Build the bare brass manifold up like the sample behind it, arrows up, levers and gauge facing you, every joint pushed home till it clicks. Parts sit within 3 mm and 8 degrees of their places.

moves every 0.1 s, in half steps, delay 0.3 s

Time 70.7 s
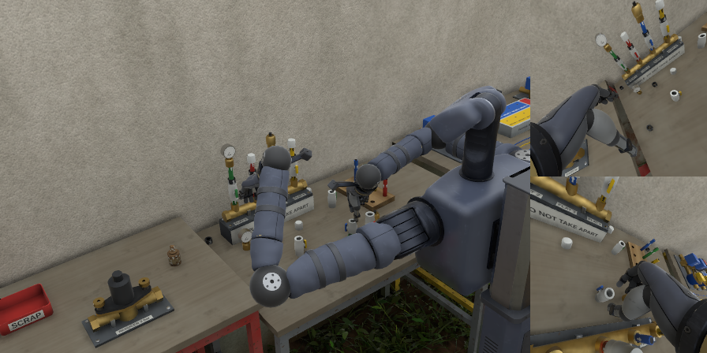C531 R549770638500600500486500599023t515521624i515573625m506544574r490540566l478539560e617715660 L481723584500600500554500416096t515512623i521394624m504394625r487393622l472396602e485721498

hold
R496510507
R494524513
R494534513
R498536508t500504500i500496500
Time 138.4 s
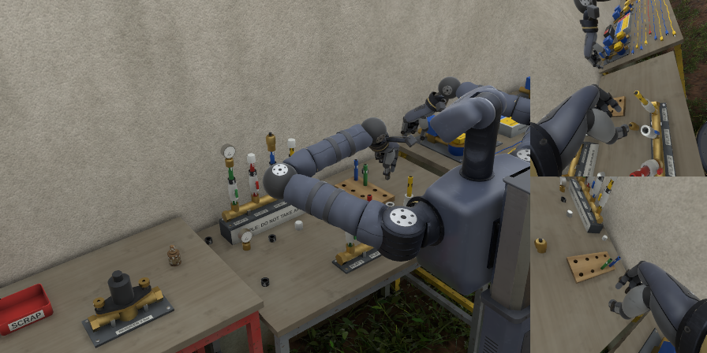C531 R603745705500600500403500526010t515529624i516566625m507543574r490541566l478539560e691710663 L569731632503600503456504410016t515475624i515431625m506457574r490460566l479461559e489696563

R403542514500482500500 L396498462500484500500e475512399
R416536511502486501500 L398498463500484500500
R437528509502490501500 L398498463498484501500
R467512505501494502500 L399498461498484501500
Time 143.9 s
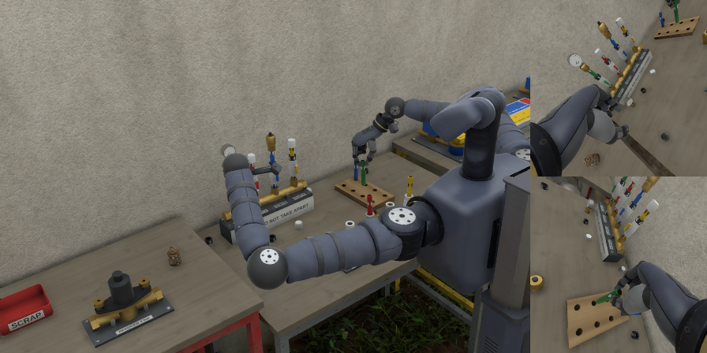C531 R562753686500600501400500504002t515536624i516561625m507546563r490543556l478541551e663710670 L469731595500600500504500400016t515475624i515431625m506457574r490460566l479461560e485708498

R475470397
R475470397
R476470400e463470498
R476470400498500501500e455470496
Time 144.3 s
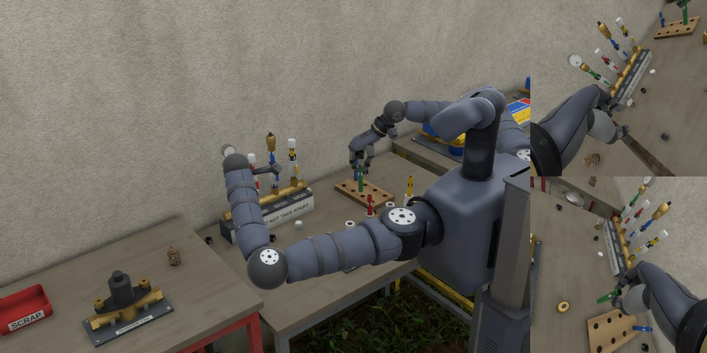C531 R557746664499600501400499504002t515536624i516561625m507546563r490543556l478541551e659706670 L469731595500600500504500400016t515475624i515431625m506457574r490460566l479461560e485708498

R477472398e450466492
R477472398
R477474398
R475472397499498502500 L500498500
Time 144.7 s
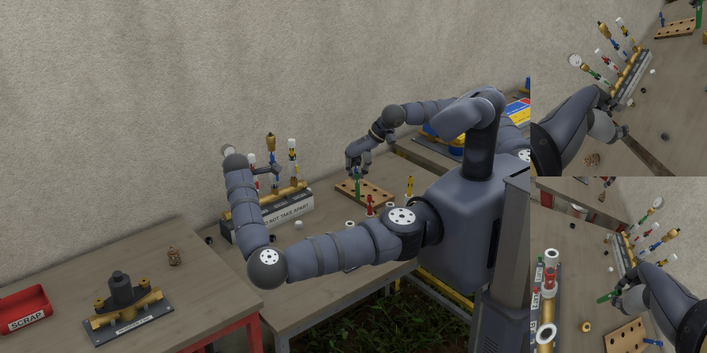C531 R552740642498600500400498504002t515536624i516561625m507546563r490543556l478541551e650699669 L469731595500600500504500400016t515475624i515431625m506457574r490460566l479461560e485708498

R479476407
R484480425
R489486449
R496494478
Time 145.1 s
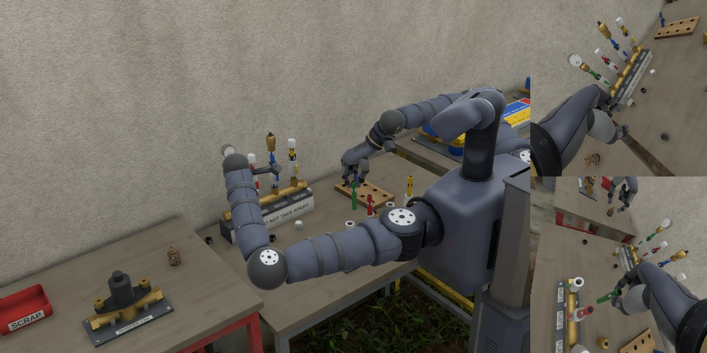C531 R546734620498600500400498503002t515536624i516561625m507546563r490543556l478541551e636692665 L469731595500600500504500400016t515475624i515431625m506457574r490460566l479461560e485708498

hold
hold
hold
hold
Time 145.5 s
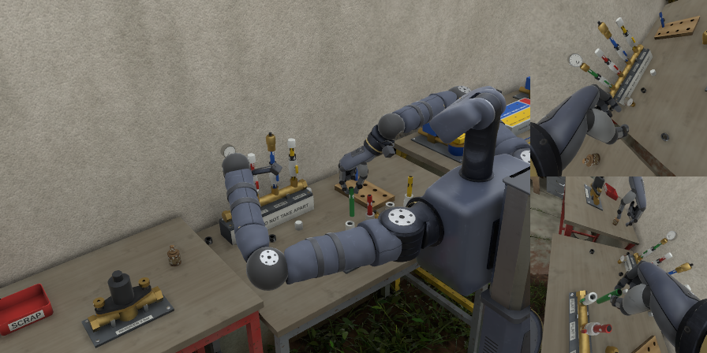C531 R544732611497600500400497503002t515536624i516561625m507546563r490543556l478541551e631690663 L469731595500600500504500400016t515475624i515431625m506457574r490460566l479461560e485708498

R497504489502500501500
R494506477501500502500
R494508476501500502500
R495508482
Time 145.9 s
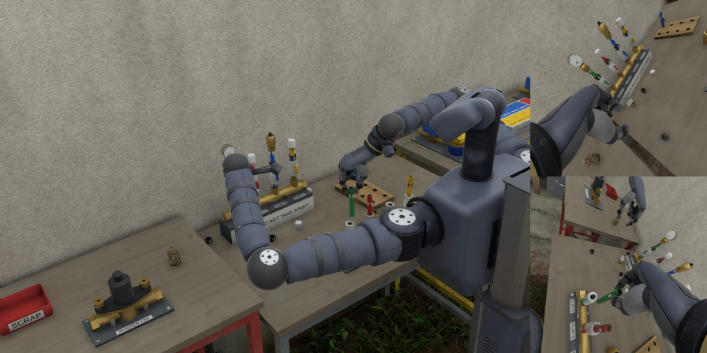C531 R544732612497600500400497503002t515536624i516561625m507546563r490543556l478541551e631690663 L469731595500600500504500400016t515475624i515431625m506457574r490460566l479461560e485708498

R496512491
R499516498
R500518500
R502514501
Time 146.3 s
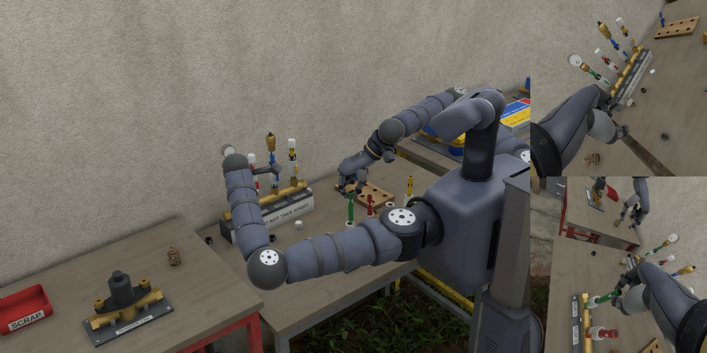C531 R543734607496600501400496503002t515536624i516561625m507546563r490543556l478541551e628690662 L469731595500600500504500400016t515475624i515431625m506457574r490460566l479461560e485708498

R502508501
hold
hold
hold
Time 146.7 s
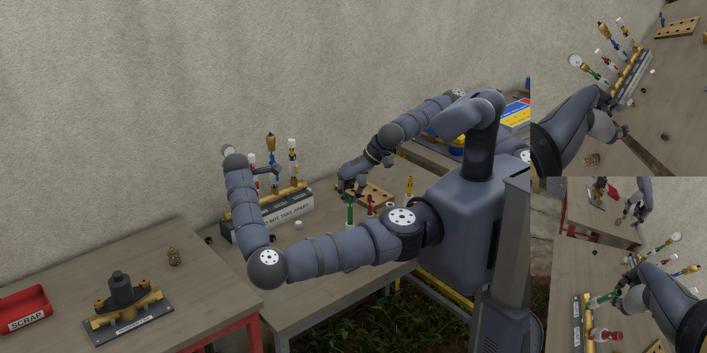C531 R543737607496600501400496503002t515536624i516561625m507546563r490543556l478541551e628692662 L469731595500600500504500400016t515475624i515431625m506457574r490460566l479461560e485708498

R501506498
R501512498t501508497i501491497
R500512500t500503499i500497499
Rt500499500i500501500
Rt500498500i500503500
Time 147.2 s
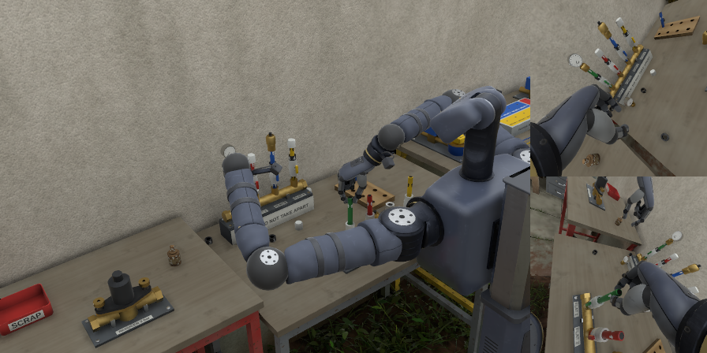C531 R543738607496600501400496503002t515536624i516561625m507546563r490543556l478541551e627693662 L469731595500600500504500400016t515475624i515431625m506457574r490460566l479461560e485708498

R500500500t500497500i500503500
Rt500496500i500504500
Rt500495500i500503500m500499502r500499501l500499501
Ri500501500m500499505r500499502l501498503
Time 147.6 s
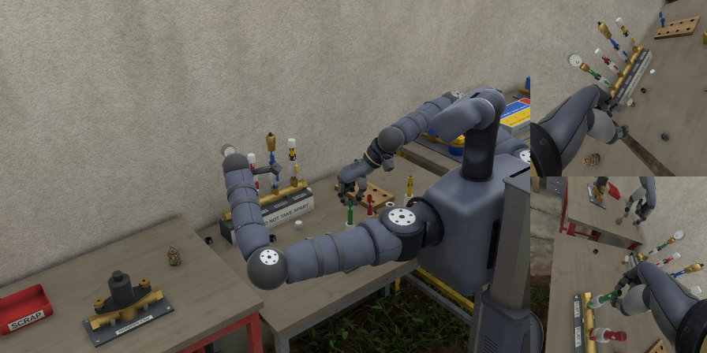C531 R543739607496600501400496503005t515534624i516563625m507546563r490543556l478541551e627693662 L469731595500600500504500400016t515475624i515431625m506457574r490460566l479461560e485708498

Rt500497500m499499506r500498506l500498505
R500496500i499500500m499500506r500499504
R500484500m499501504r500498506e501482496
R501470502t500498500i499501500m500500502r500499505l501500502
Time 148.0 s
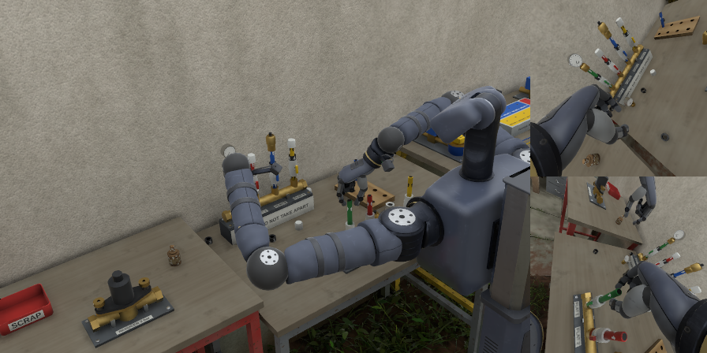C531 R543739607496600501400496503011t515529624i516566625m507544566r490542557l479540553e627693662 L469731595500600500504500400016t515475624i515431625m506457574r490460566l479461560e485708498

R504462522m500500502
R508464546m500500502l501500502
R512484576m500500502r500500501l500500502
R516504598m500500502
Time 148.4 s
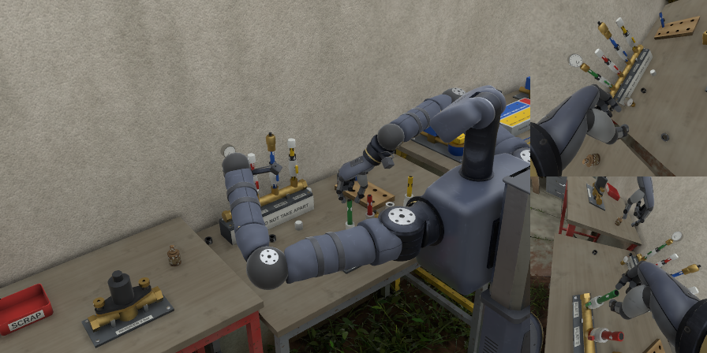C531 R543735607496600501400496503013t515527624i515567625m506545570r490540564l479539557e629690662 L469731595500600500504500400016t515475624i515431625m506457574r490460566l479461560e485708498

R518516607l500500502
R516518606m500500502l500500501
R516520606501500498500
R516522606m500499501e547522509
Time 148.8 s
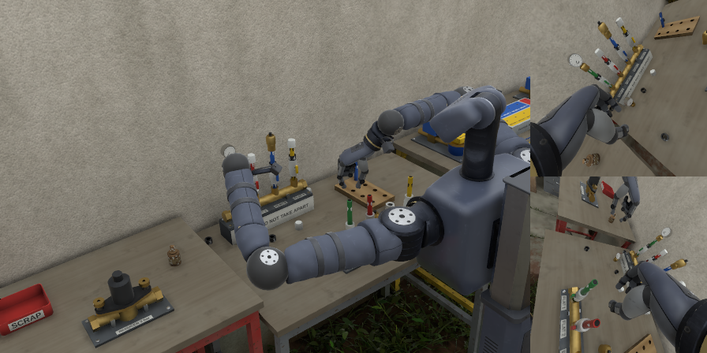C531 R546733625496600501400496503014t515527624i515567625m506544573r490540566l479539559e641695667 L469731595500600500504500400016t515475624i515431625m506457574r490460566l479461560e485708498

R516524604
R516524604
R516524606501502498500
R516524606
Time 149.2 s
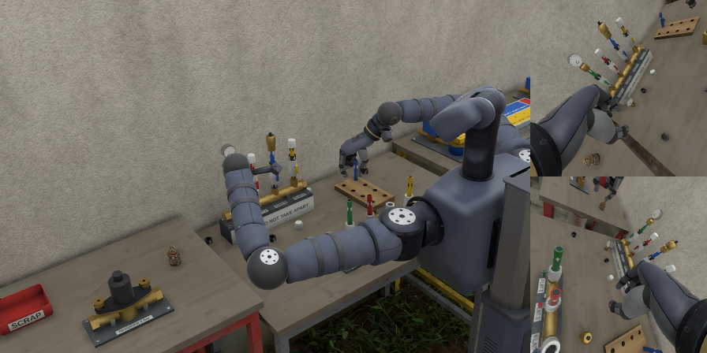C531 R549737647497600501400497503014t515527624i515567625m506544574r490540566l479539560e652700669 L469731595500600500504500400016t515475624i515431625m506457574r490460566l479461560e485708498

R516524604501500498500
R516524604
R516526604e500516500 Le500500500
R516526604e494514500
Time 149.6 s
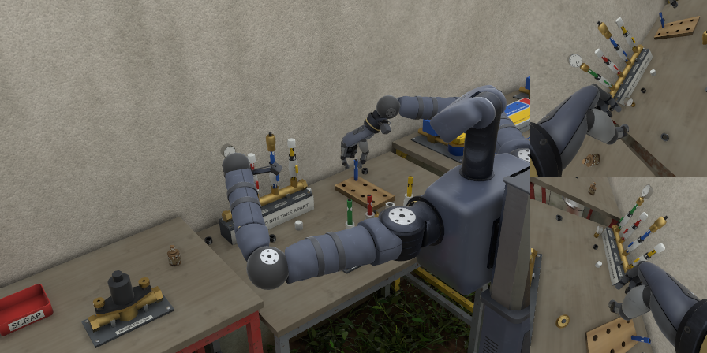C531 R552742670498600500400498504013t515527624i515567625m506543574r490540566l479539560e656706670 L469731595500600500504500400016t515475624i515431625m506457574r490460566l479461560e485708498

R514526604501500498500
R515526602
R515528602
R517526602
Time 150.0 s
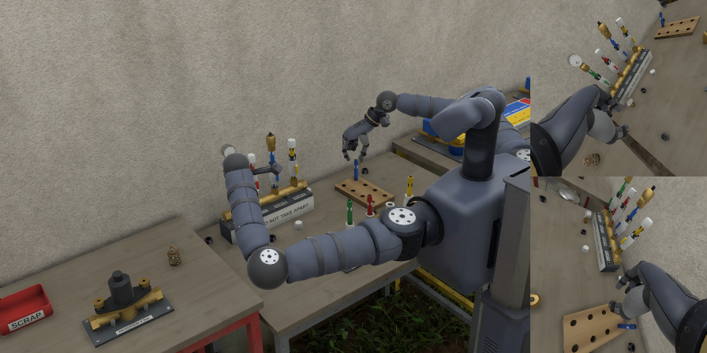C531 R556748693499600500400499504013t515527624i515567625m506543574r490540566l479539560e654710670 L469731595500600500504500400016t515475624i515431625m506457574r490460566l479461560e485708498

R515522587
R510516567502502499500
R506510537
hold
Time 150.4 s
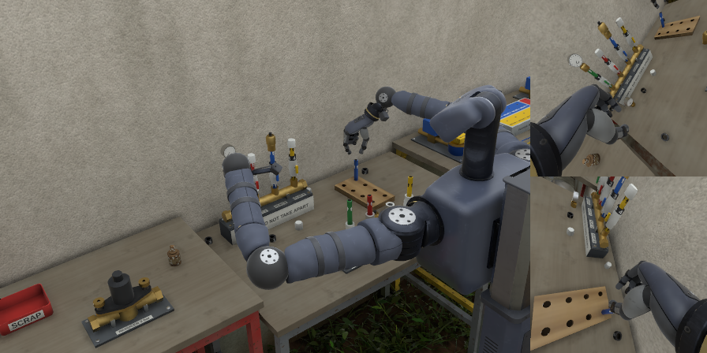C531 R559754714499600499400499503013t515527624i515567625m506543574r490540566l479539560e645713669 L469731595500600500504500400016t515475624i515431625m506457574r490460566l479461560e485708498

hold
hold
R502520501
R500540500
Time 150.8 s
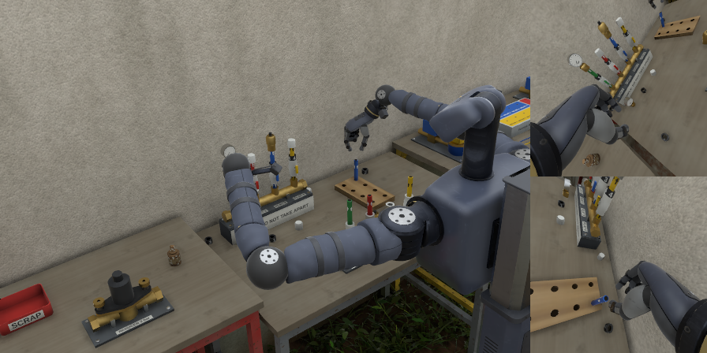C531 R560755721500600500400500504013t515527624i515567625m506543574r490540566l479539560e641714668 L469731595500600500504500400016t515475624i515431625m506457574r490460566l479461560e485708498

R500554500
R500554500t500503500i500496500
R502546499t500504500i500495500e502516501
R502530499
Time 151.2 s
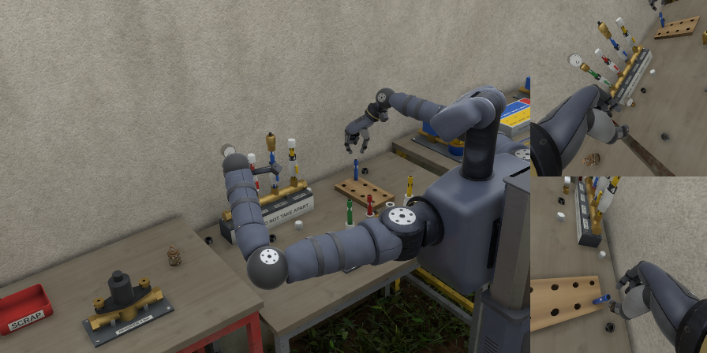C531 R560761721500600500400500504013t515527624i515567625m506543574r490540566l479539560e641717668 L469731595500600500504500400016t515475624i515431625m506457574r490460566l479461560e485708498

R502514501t500503500i501495500
Rt500503500i501495500
Ri501495500
Rt500503500i500495500
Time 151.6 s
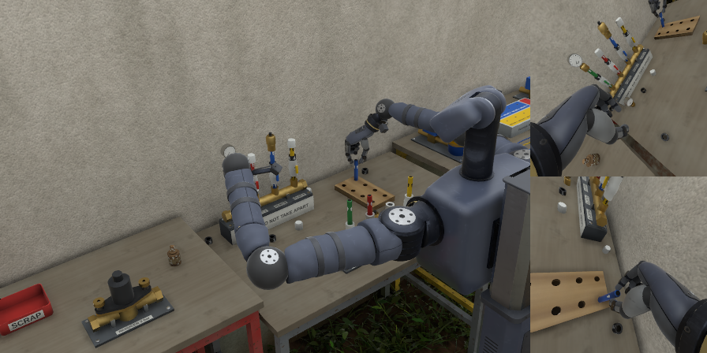C531 R561769721500600500400500504008t515530624i515563625m506543574r490540566l479539560e641720668 L469731595500600500504500400016t515475624i515431625m506457574r490460566l479461560e485708498

Rt500501500i500497499
Rt501507498i501493497m500500498r500500498l500500499
Rt501512496i502489495m500500497r500500497l501500497
Rt501513496i502489496
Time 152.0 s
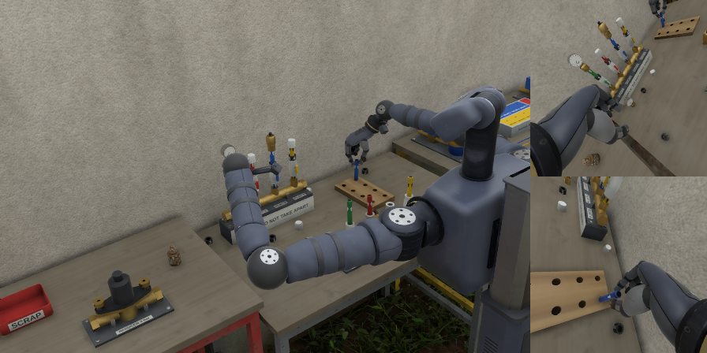C531 R561770721500600500400500504004t515532624i516559626m506543574r490540566l479539560e641720668 L469731595500600500504500400016t515475624i515431625m506457574r490460566l479461560e485708498

R500496500i502489496m500500497r500500497l501501497
R500484500m500500497r500500497l501500497
R499468496m500500497
R504454478m500500497r500500497l500500498
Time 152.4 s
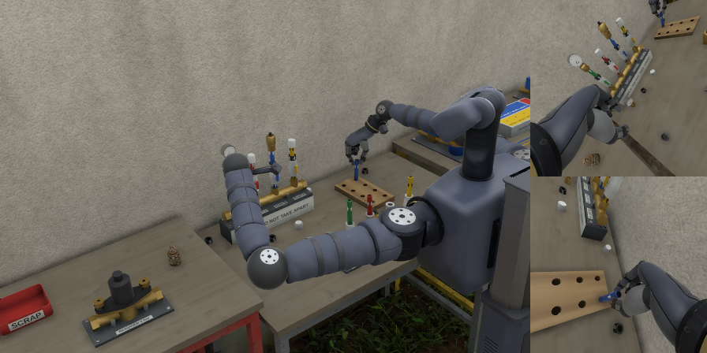C531 R561770721500600500400500504002t515533624i516558625m506543571r490540563l479539557e641720668 L469731595500600500504500400016t515475624i515431625m506457574r490460566l479461560e485708498

R508446457
R513448431m500500497r500501497l500500498
R516454413
R517458403m500500497l500501498e572476502
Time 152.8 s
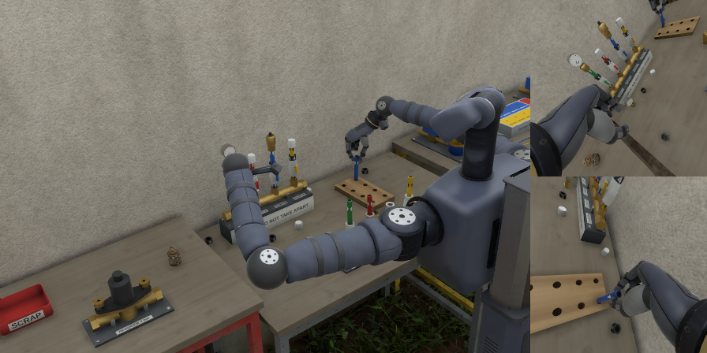C531 R561762718500600501400500504003t515533624i516558625m506543568r491540560l479539554e647716669 L468731595500600500504500400016t515475624i515431625m506457574r490460566l479461560e485708498

R516462401498498501500r499501498e563474499
R516464401
R518464401m500501498r499501499l500501499
R518464399
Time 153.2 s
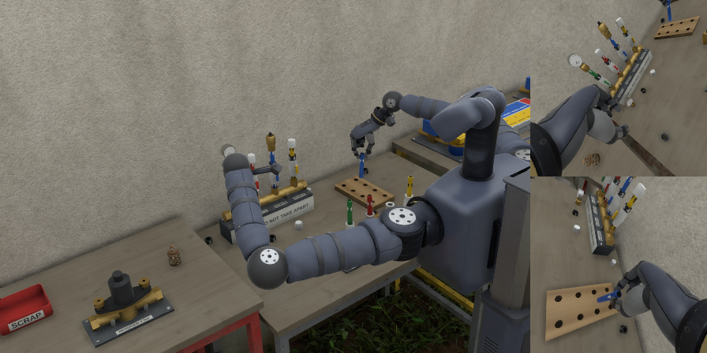C531 R564753699500600501400500504003t515533624i516558625m507544565r491541557l479540552e662712670 L469731595500600500504500400016t515475624i515431625m506457574r490460566l479461560e485708498

R516466399
R516466399499500502500m500501500r500502499l500501500
R516468399e518476495
R518468401e512472495
